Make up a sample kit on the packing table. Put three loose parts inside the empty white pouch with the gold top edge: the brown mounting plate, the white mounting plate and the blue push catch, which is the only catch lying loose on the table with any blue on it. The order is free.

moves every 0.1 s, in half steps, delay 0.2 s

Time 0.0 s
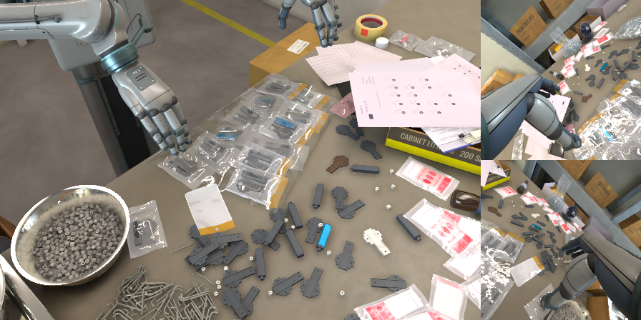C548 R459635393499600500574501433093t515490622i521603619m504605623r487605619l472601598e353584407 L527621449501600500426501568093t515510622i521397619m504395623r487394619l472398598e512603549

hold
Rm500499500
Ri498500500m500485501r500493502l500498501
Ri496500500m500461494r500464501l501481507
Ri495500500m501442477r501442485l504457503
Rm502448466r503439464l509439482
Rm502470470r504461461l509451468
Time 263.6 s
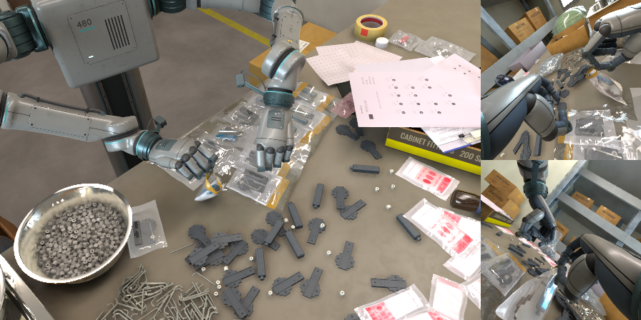C548 R477671394565570469563428469000t516540604i521550602m507532570r492529564l483531556e356612402 L503671401485598487508514599007t517470604i518433605m506464587r491469578l481468570e518639517

R489482514498508496500
R495492509
R499498503497502499500
hold
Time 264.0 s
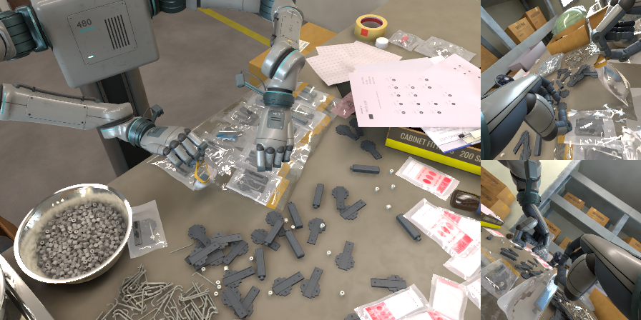C548 R473666398565566462557425466000t516540604i521550602m507532570r492529564l483531556e355609402 L502671401485598488508514599006t517470604i518433605m506464587r491469578l481468570e518639517

R500500500500500500500
hold
hold
hold
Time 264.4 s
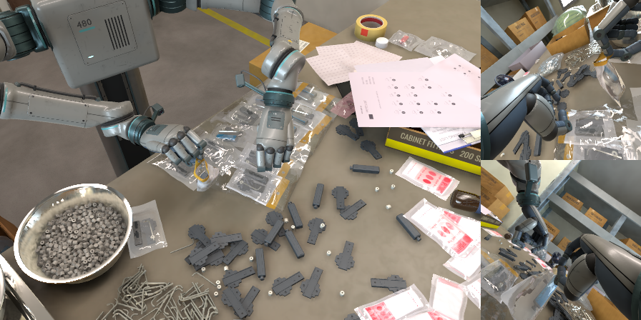C548 R473666398565566461556425466000t516540604i521550602m507532570r492529564l483531556e356609402 L503671401485598488508514599006t517470604i518433605m506464587r491469578l481468570e518639517

hold
hold
hold
hold
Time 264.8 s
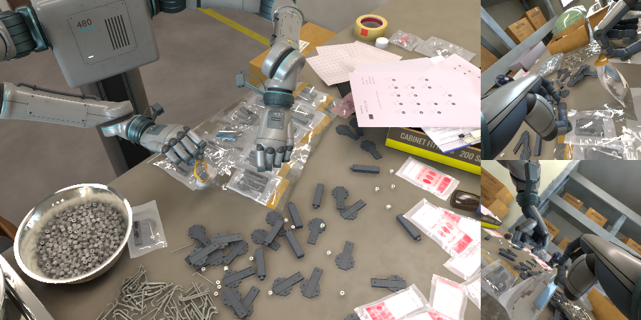C548 R473666398565566461556425466000t516540604i521550602m507532570r492529564l483531556e356609402 L503671401485598488508514599006t517470604i518433605m506464587r491469578l481468570e518639517

hold
hold
hold
hold
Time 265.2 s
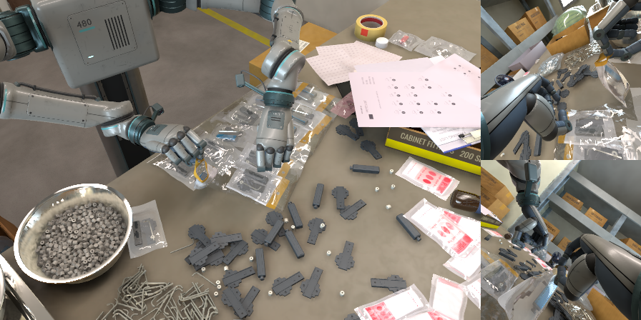C548 R473666398565566461556425466000t516540604i521550602m507532570r492529564l483531556e356609402 L503671401485598488508514599006t517470604i518433605m506464587r491469578l481468570e518639517

hold
R496504495501502502500 L504498505
R492508488502506504500 L508494507
R492512482504510505500 L510488513
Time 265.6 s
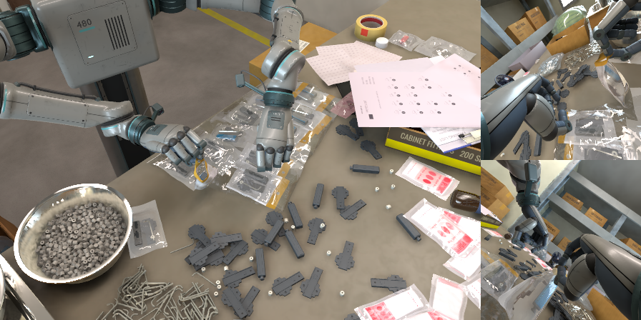C548 R473666398565566461556425466000t516540604i521550602m507532570r492529564l483531556e356609402 L503671401485598488508514599006t517470604i518433605m506464587r491469578l481468570e518639517

R494518477506514508500 L512486517
R502520475507512510500 L515486519
R510520473509510511500e515502500 L518486520
R513522474509508511500 L517486518
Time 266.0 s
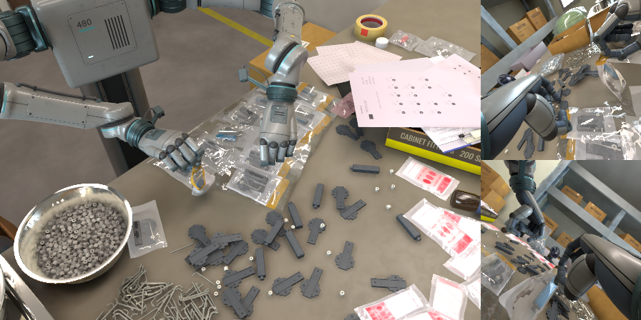C548 R471669394559569459557428460000t516540604i521550602m507532570r492529564l483531556e356609403 L505669403485598487508514599006t517470604i518433605m506464587r491469578l481468570e518638519

R513522476510508513500 L516486517
R514522478510508513500 L515486518
R519522478510506513500 L515484519
R519524478510504513500 L515484519
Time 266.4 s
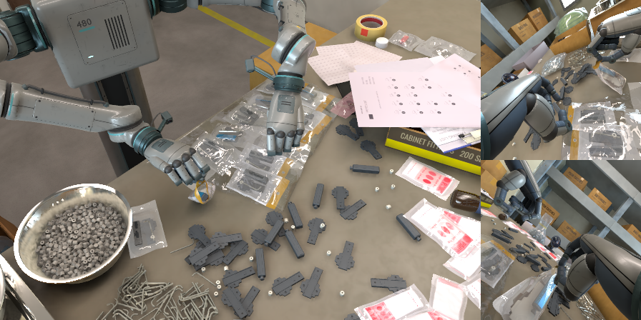C548 R473674389550577460560436452000t516540604i521550602m507532570r492529564l483531556e360609403 L508666407485598487508514599006t517470604i518433605m506464587r491469578l481468570e518636523

R519526478511504515500t503508495 L515486519
R521526479511504515500t502507496m500500499 L515486519
R524526480513504514500t503508495 L515486519
R522528481513504514500t503510494i501492494 L517486518
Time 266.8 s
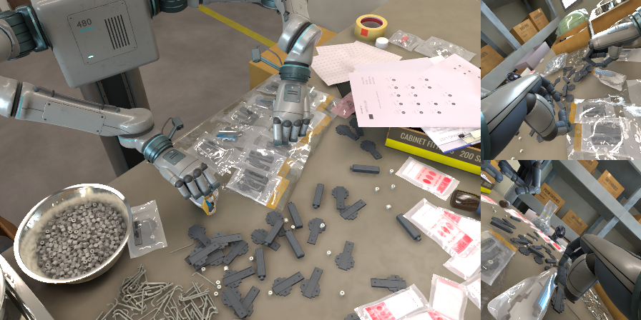C548 R477680384541584465564446445000t516540604i521550602m507532570r492529564l483531556e366608404 L512663412485598487508514599006t517470604i518433605m506464587r491469578l481468570e518635527

R519528485510502513500t503511494i501491494 L515486518
R515522489509502511500t503512493i502490493 L513488514
R509514491508502507500t502508495i501494495 L509492509
R505508496t502507496i501495496 L504496505
